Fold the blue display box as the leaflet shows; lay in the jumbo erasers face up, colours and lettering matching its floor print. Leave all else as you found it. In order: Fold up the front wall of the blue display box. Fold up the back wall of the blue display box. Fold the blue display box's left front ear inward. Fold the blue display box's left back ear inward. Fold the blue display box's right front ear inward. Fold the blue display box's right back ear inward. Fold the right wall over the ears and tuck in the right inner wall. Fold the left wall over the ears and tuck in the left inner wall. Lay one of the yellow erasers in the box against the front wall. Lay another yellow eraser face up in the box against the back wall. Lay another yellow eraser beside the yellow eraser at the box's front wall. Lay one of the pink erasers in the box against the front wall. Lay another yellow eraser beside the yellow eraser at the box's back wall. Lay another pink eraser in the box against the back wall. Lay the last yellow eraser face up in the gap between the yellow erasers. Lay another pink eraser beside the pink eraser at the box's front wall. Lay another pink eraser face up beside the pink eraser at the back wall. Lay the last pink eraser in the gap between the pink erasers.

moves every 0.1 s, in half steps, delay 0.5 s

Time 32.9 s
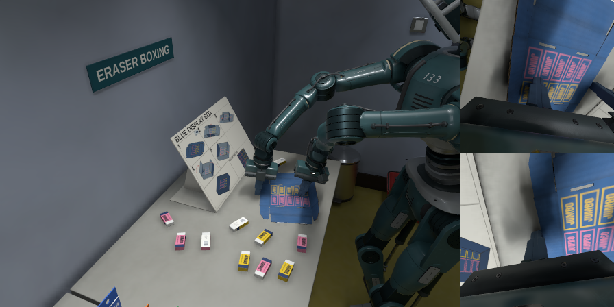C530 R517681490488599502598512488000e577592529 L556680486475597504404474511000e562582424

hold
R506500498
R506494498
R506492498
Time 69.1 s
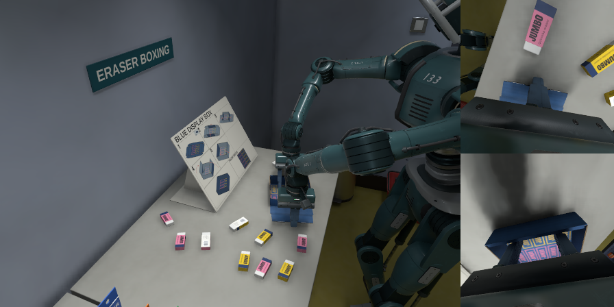C530 R548681497498597477600500490062e585588562 L543680448499600496400500510000e563582392

L499492513506500498500
L500488514513500499500
L500484514522502498500
L501484516531502497500
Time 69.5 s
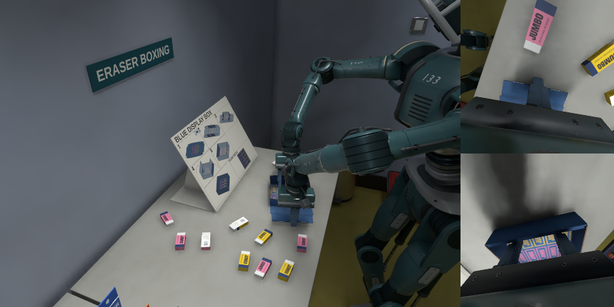C530 R548681497498597477600500490062e585588562 L543680448500600495400500510000e563582393

L502484518537500495500
L501484521540500496500
L502484522542500494500
L500484522542500494530
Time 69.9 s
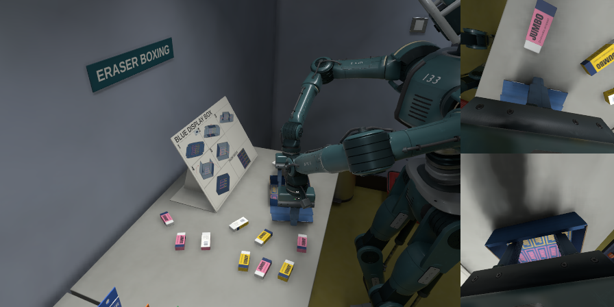C530 R548681497498597477600500490062e585588562 L543679448500600500400500509000e565582388

L495486525537500495500e521522467
L490488528531500497540
L486486533522500498540
L486488533512500500540
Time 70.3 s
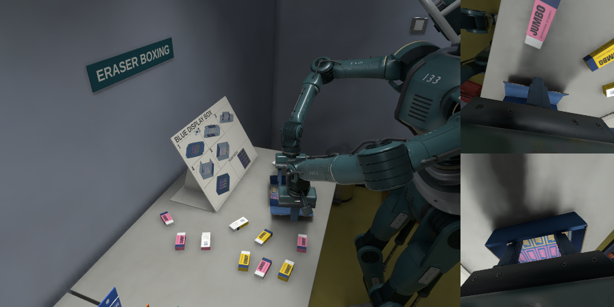C530 R548681497498597477600500490062e585588562 L543675451503597526400500510000e570585376

L485492536498500501540
L488496534489500502540
L493498522491500501536
L494500506
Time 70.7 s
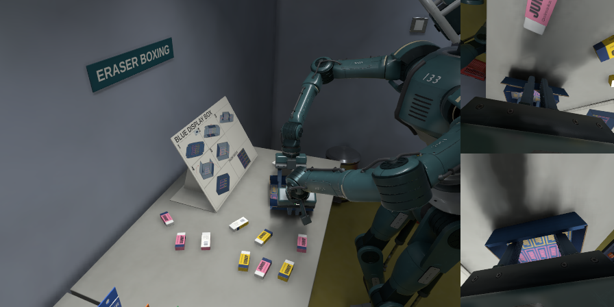C530 R548681497498597476600500490062e585587562 L543672456505587549401501510022e573590371

hold
hold
hold
hold
